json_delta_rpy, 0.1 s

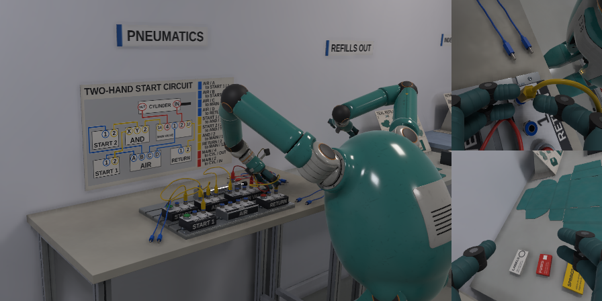R 454 -388 1075, 48 -75 -45, -87 -35 -35, 71, tips 0 -45 144, 12 43 145, -12 43 145. L 380 98 925, -46 -54 -71, -88 37 29, 15, tips 0 15 129, 12 -15 130, -12 -20 130. Base. Camera -859 1369 1489, 75 -62 -24, -63 -77 2

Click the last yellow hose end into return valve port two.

{"left": {"grip": 0.01, "thumb": {"thumb_x": 0.0, "thumb_y": -7.0, "thumb_z": -3.0}, "index": {"index_x": 0.0, "index_y": 5.0, "index_z": -2.0}, "middle": {"middle_x": 0.0, "middle_y": 5.0, "middle_z": -2.0}}}
